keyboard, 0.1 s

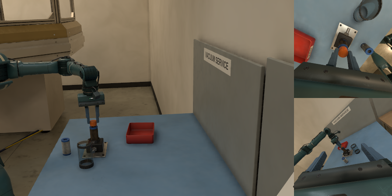R -556 312 988, 91 8 40, 34 40 -85, 110. L -252 450 1249, 0 100 0, -97 0 -24, 28. Base. Camera 596, -1 27 96, 100 3 0

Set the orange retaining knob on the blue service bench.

L> r9 x9
